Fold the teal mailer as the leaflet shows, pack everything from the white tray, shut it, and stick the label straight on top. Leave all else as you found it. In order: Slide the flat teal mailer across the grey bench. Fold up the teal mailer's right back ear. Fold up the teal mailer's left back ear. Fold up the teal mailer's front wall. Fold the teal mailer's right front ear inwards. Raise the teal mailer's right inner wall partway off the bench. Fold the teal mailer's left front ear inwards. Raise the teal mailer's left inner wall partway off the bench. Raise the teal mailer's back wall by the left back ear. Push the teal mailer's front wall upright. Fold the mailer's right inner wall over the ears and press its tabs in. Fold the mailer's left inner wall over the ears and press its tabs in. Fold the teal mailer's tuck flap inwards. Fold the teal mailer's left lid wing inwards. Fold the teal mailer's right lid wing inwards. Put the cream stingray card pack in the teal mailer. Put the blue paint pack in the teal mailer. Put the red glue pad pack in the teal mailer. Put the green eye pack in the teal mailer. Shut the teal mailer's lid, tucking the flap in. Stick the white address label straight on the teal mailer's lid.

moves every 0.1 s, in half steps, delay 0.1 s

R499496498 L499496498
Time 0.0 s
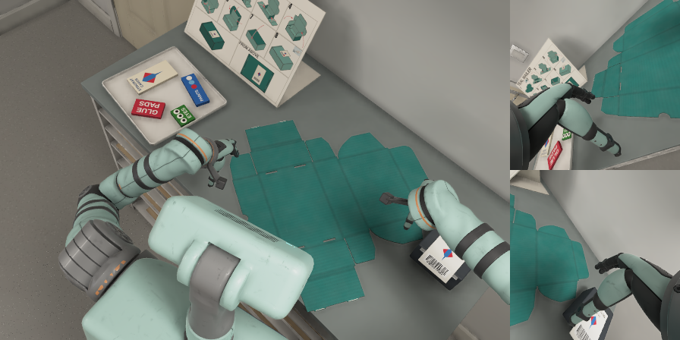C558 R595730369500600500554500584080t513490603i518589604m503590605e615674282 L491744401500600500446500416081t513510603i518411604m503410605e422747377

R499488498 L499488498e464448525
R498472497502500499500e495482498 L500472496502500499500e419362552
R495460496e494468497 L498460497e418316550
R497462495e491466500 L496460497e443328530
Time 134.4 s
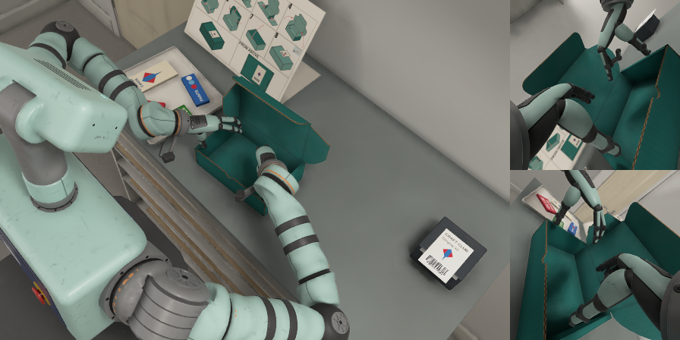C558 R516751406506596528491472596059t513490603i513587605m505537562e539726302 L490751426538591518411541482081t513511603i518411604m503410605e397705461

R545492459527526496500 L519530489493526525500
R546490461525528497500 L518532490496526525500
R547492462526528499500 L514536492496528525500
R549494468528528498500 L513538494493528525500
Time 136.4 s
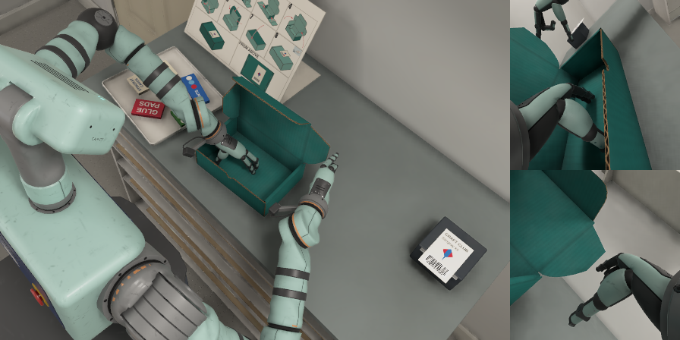C558 R553747400535569563534428561060t513490603i513587605m505537562e515749288 L498776422503600500403503523081t513511603i518411604m504410605e420694459

Lt500498500
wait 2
Lt500497501
Lt500496501
R500498500 Lm498501501
R490498502500502500500 Lt501495501
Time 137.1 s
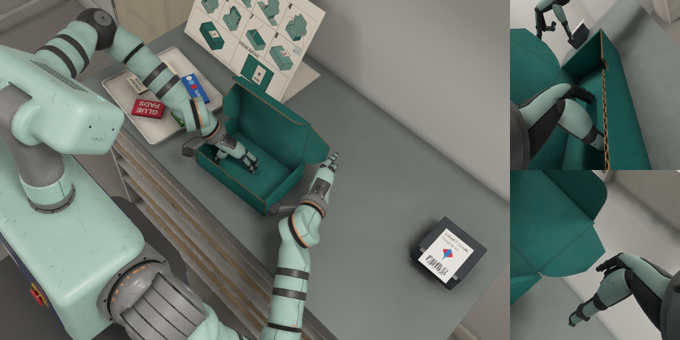C558 R553747400535569563534428561060t513490603i513587605m505537562e515749288 L498776422504600500403504523081t513511603i518411604m504410606e420694459

R476498504 Lt501495501
R469498497501502502500
R468496486 Lt501496500m499502501
R462496480i501502499
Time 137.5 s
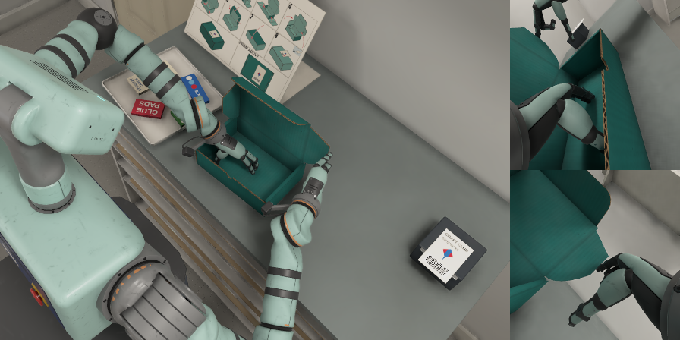C558 R549747399536569562535428560060t513490603i512587604m505537562e511752288 L498776422503600500403503523081t513510603i518411604m503409605e420693459

R450496481i502503499
R438496492i503504499 Lm499502501
R432496504i504506499
R435496519i505506499 Lm500502501
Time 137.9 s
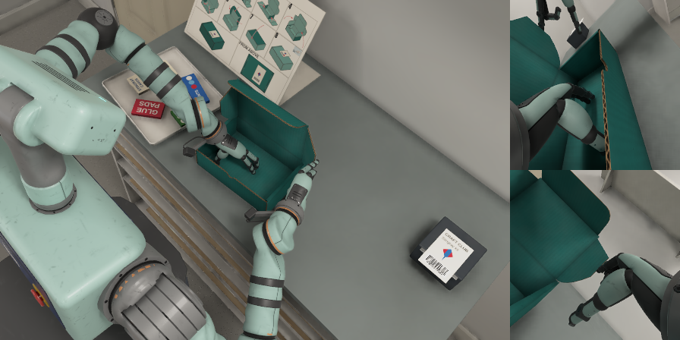C558 R539746395536569562536428559059t513490603i510586605m505537562e503755285 L498776422503600500403503523081t513509602i518411604m502410605e420693459

R444496535e471516535
R457498543i503504499 Lm501503502
R467500547i502503499
R480500551 Lm501503502
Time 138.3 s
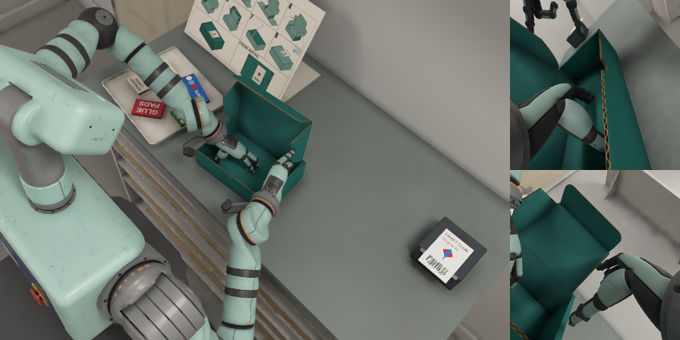C558 R527746402536569562535428559061t513490603i514589604m505537562e495759292 L498776422502600500403502523081t513509602i518411604m502409604e421693458

R492500552 Lm501504502
R504498551i501501500 Lm502504502
R514500548
R528500544
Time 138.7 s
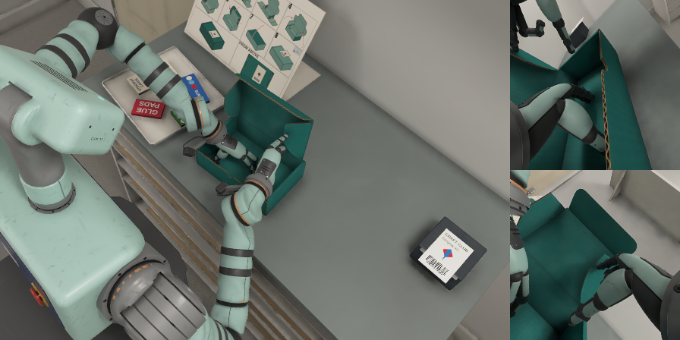C558 R524746413536569563535428560062t513489603i514591603m505537562e494760303 L498776422502600500403502523081t513509602i518411604m503409605e421693458

R537500535i500499500 Lm502505502
R527500520 Lt499497500
R512500506i498500500
hold
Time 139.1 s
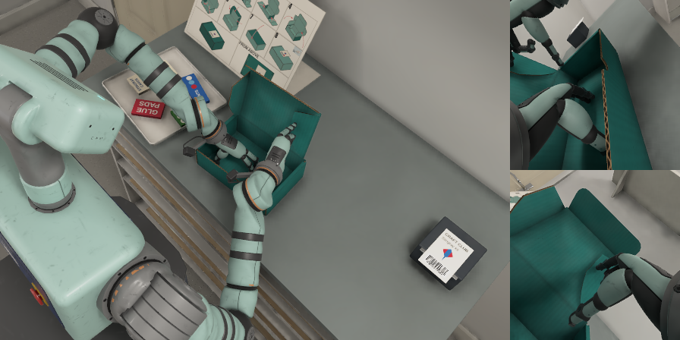C558 R530747421536569563535428560060t513489603i515589604m505537562e498758310 L498776422502600500403502523081t514509602i518411604m503409605e421693458

Ri498502499 Lt499497501m501506502
Ri498502499
R495498489i498501499
R480498465 Lt498497501m502506503
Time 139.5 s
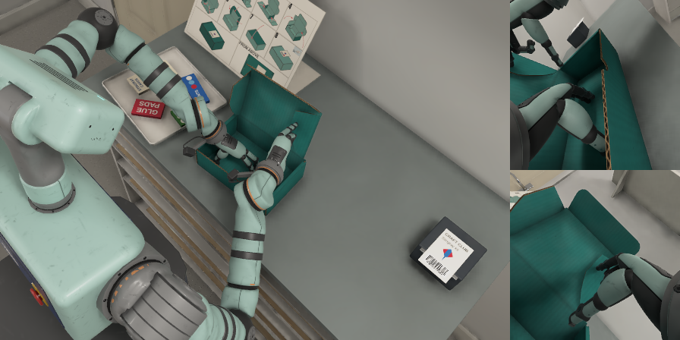C558 R530747421536569563535428560060t513489603i514589604m505537562e498758310 L498776422503600500403503523081t514509602i518411604m503409605e421693459

R468496447i498501499e481510452
R464496442i499503499 Lm502506502
R472498439
R489498435i500504498
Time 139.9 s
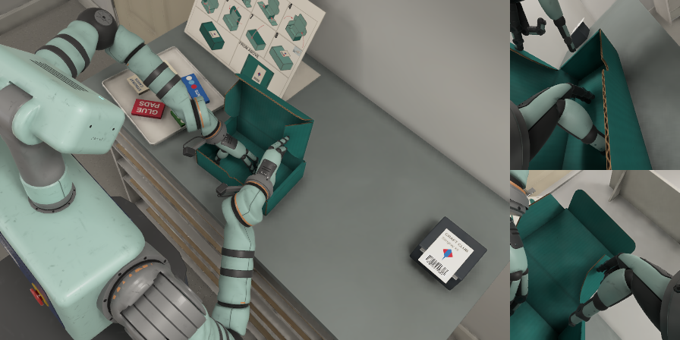C558 R523746409536569563535428560060t513490603i511588604m505537562e494760301 L498776422503600500403503522081t514509603i518411604m503410605e420694459

R501496431i501503499
R508498431i501501500
R509498447i501500500 Lm502507502
R504498475 Lt497496500
